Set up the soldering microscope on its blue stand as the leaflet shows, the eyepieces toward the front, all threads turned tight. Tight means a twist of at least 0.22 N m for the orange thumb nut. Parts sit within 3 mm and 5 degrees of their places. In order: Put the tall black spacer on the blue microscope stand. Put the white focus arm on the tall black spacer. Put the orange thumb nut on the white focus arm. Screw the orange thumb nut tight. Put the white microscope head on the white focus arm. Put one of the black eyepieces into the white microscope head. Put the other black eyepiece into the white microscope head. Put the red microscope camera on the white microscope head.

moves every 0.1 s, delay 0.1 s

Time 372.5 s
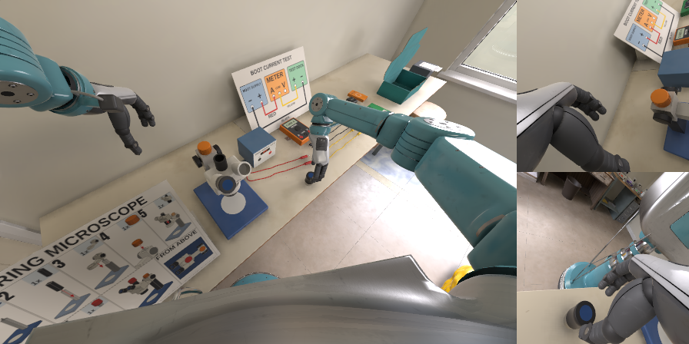C555 R551630342500600500491500400059t515510624i521584625m504583626e582563309 L435570324500600500508500400074t515497625i521409626m504409626e376525258

hold
R499500501
hold
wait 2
R500509500t500505500i500495500m501495500
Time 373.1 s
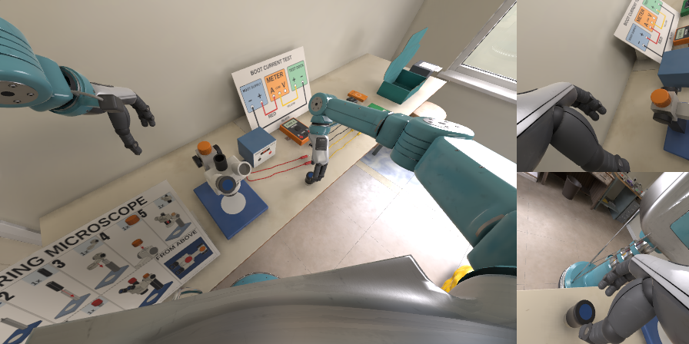C555 R551630343500600500491500400059t515510624i521584625m504583626e582563310 L435570324500600500508500400074t515497625i521409626m504409626e376525258

R500518500
R500523500t500505500i500495500m500495500
R500523500t500504500i500495500m500494500
R500520500t500504500i500495500m500494500
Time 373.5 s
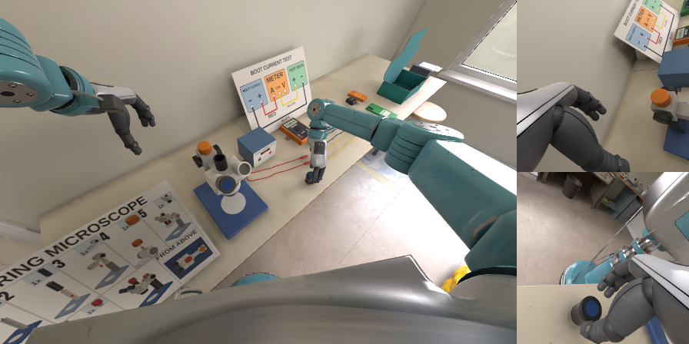C555 R551634343499600500491500400051t515514624i521580625m504579626e579565309 L435570324500600500508500400074t515497625i521409626m504409626e376525258

R500515500t500504500i500495500m500494500
R500508500t500504500i500495500m500494500
R500503500t500504500i500495500m500494500
Rt500504500i500495500m500494500
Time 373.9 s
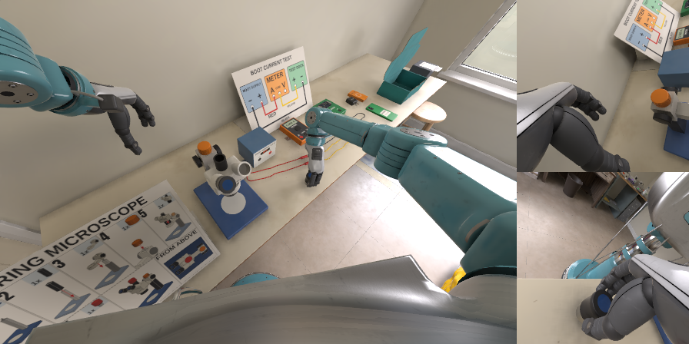C555 R551642343500600500491500400039t515518624i521573625m504572626e575568309 L435570324500600500508500400074t515497625i521409626m504409626e376525258

Rt500504500i500495500m500494500
Rt500499500i500495500m500499499
Rt500504500i500498500m500498499
Rt501513497i499494498m500496498
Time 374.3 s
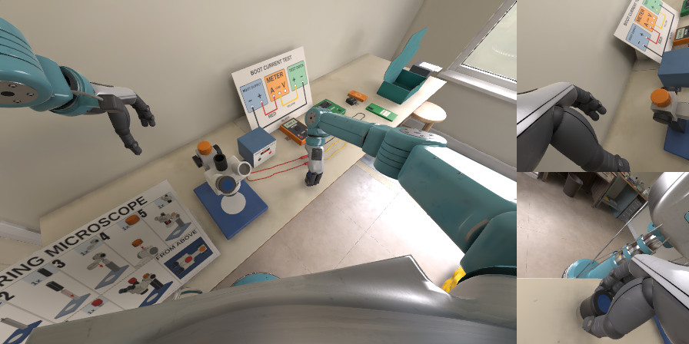C555 R551642343500600500491500400033t515520625i521568626m504567626e575568309 L435570324500600500508500400074t515497625i521409626m504409626e376525258

Rt501522495i499490497m500493498
Rt501516496i499492497m500494498
hold
Rt501514497
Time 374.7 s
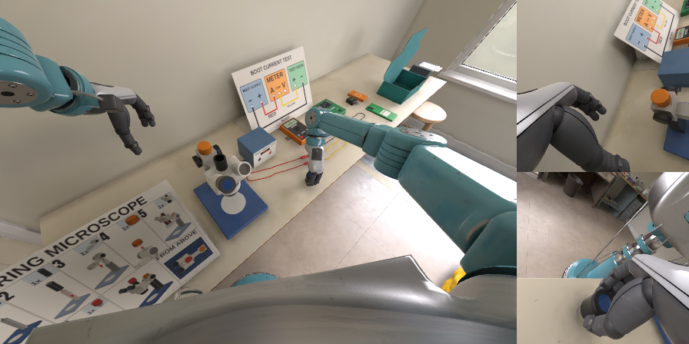C555 R551642343500600500491500400031t515522624i521568625m504567625e575568309 L435570324500600500508500400074t515497625i521409626m504409626e376525258

hold
hold
hold
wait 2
R500486500501498499500
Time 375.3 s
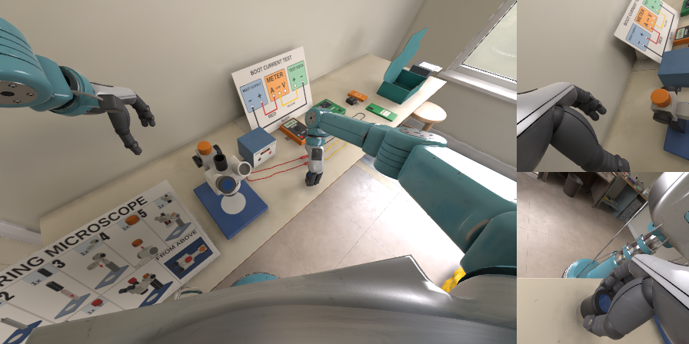C555 R551642343500600500491500400031t515522624i521568625m504567625e575568309 L435570324500600500508500400074t515497625i521409626m504409626e376525258

R498471498503497499500e522484501
R490461491507494500500e532480499
R481458482509490500500t500515497i500491498e531480497
R474458476511488500500t500517496i500490498m501493498
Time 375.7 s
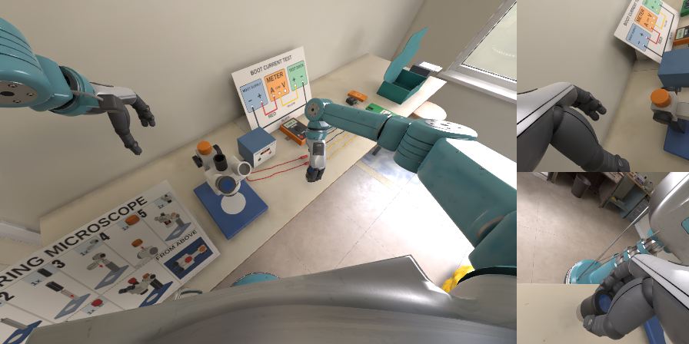C555 R548630340500600507498507400031t515522624i521568625m504567625e583563309 L435570324500600500508500400074t515497625i521409626m504409626e376525257

R472460473512487501500t500519495i500488497m501492497
R471462473513486502500t501520495
R471462473513486502500
R470463472513486503500
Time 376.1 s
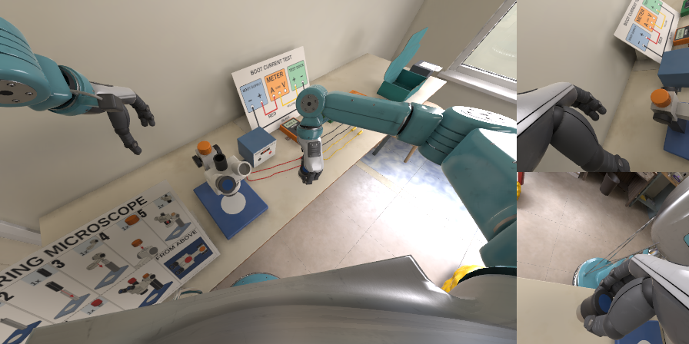C555 R537613330496597525517526405030t515522624i522568625m504567625e591556308 L435569324500600500508500400074t515497625i521409626m504409626e376525257

R470463472513485504500
R470464472513485505500
R470464473513485505500
R470464473513486506500e482482510
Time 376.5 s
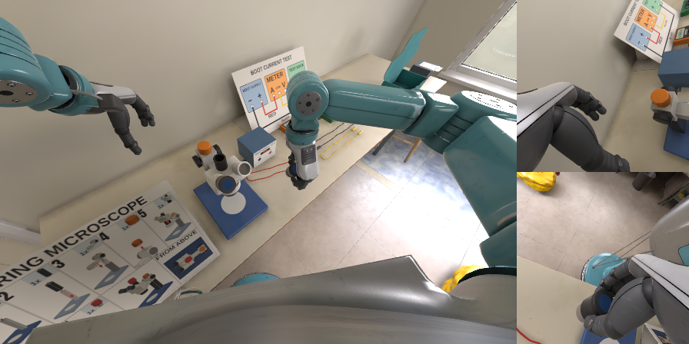C555 R524598319483589542533545417030t515522624i522568625m504567625e590551310 L435569324500600500508500400074t515497625i521409626m504409626e376525257

R469464474512486507500e480473511
R469465475511486507500e477468510
R469468476510487506500e473472509
R468475481508489506500
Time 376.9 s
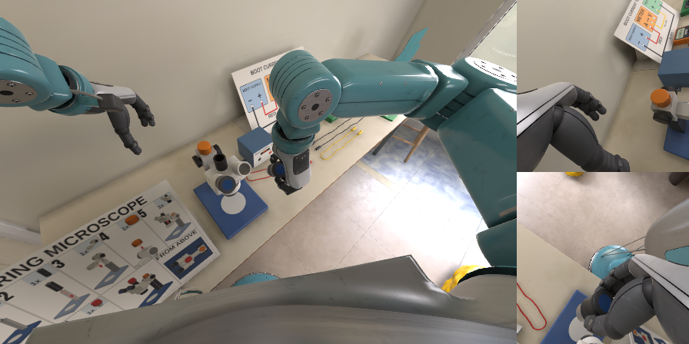C555 R511583309466578552543562435030t515522624i522568625m504567625e581541314 L435570324500600500508500400074t515497625i521409626m504409626e376525258

R469484488507491506500
R477497499504494504500
R486507506502496502500
R494508506
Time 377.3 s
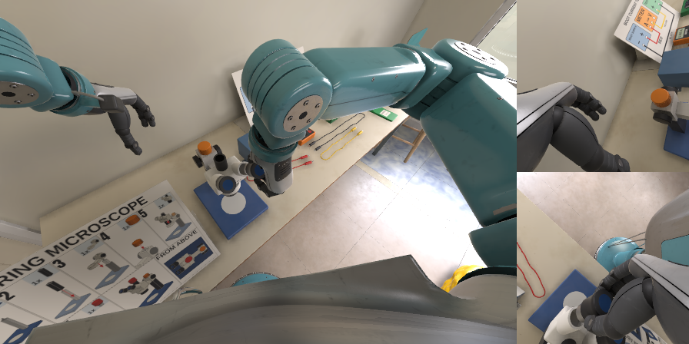C555 R499578306456571554546570445030t515522624i522568625m504567625e571536317 L435570324500600500508500400074t515497625i521409626m504409626e376525258

hold
hold
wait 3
Rt503520495
hold
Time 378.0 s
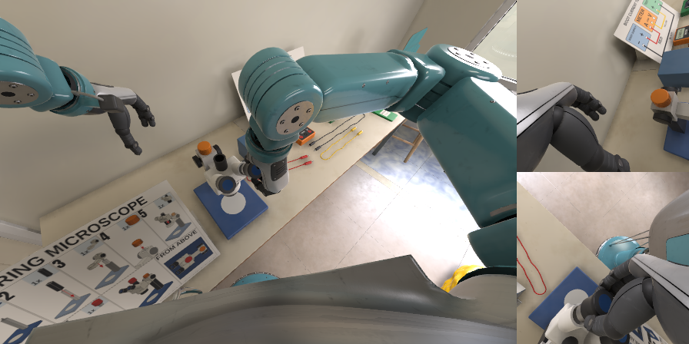C555 R498580307454571554546570446030t515522624i522568625m504567625e570538317 L435570324500600500508500400074t515497625i521409626m504409626e376525258

hold
R500501501
R499502502500500501500
R498504502
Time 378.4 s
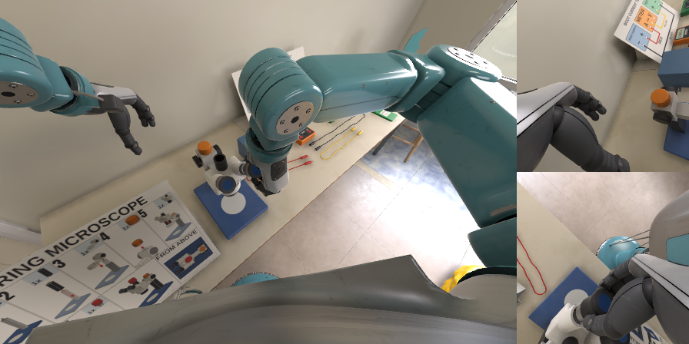C555 R498580307454571554546570446030t516522624i522568625m504567625e570538317 L435570324500600500508500400074t515497625i521409626m504409626e376525258

R498504502500499501500
R497504502
R497504503
R497504503
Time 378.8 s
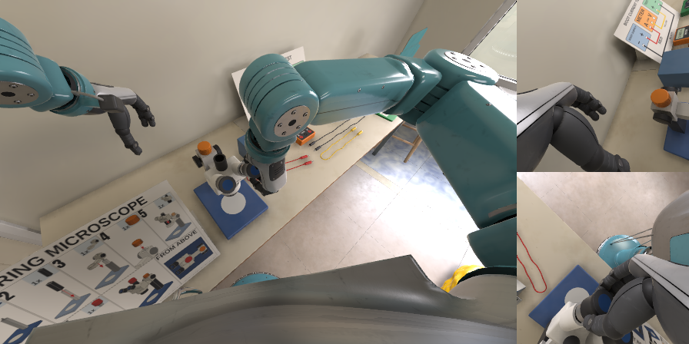C555 R497582308453570553546571446030t516522624i522568625m504567625e570539317 L435570324500600500508500400074t515497625i521409626m504409626e376525258

R498504503
R498504503
R497504503
R497504503
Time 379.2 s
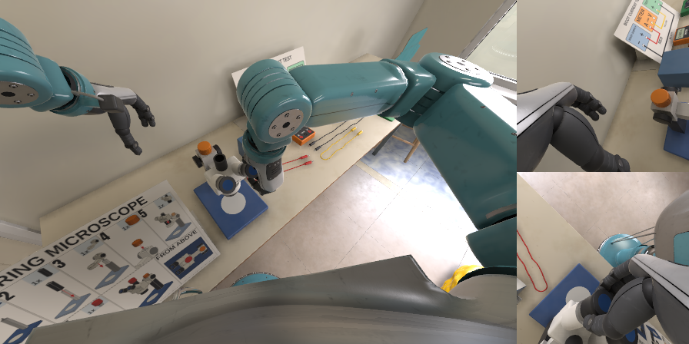C555 R496583309453570553546571446030t516522624i522568625m504567625e570540317 L435570324500600500508500400074t515497625i521409626m504409626e376525258

R497504504
R498504504
hold
R499501501
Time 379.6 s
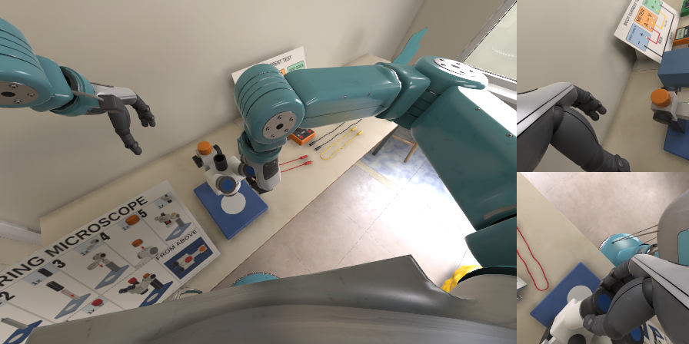C555 R495585311453570553546571446030t516522624i522568625m504567625e569541317 L435570324500600500508500400074t515497625i521409626m504409626e376525258

hold
R500500500
Rt500520495i499488497m500493498
hold
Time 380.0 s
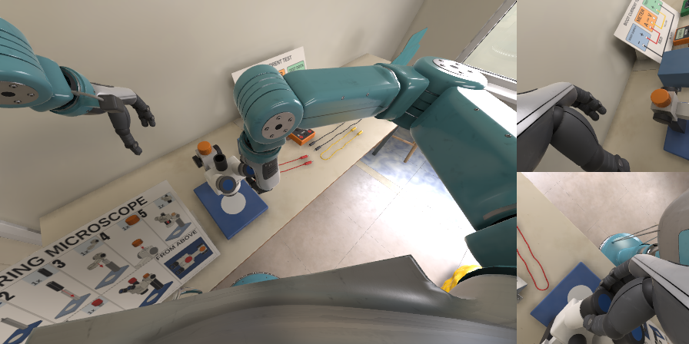C555 R495585311453570553546571446030t516522624i522568625m504567625e569541317 L435570324500600500508500400074t515497625i521409626m504409626e376525258

Rt500512498i499493499m500495499 L498503499500504500500t500497500i500502500m501504500
Rt501502500i500499500m500499500 L494512497500512500500
R500499499t501499500i500501500m500500499 L490521496500521500500t500497500i500503500
Rt501499500i500501500m500501500 L488526495500528500500t501500500i500499500m500500499
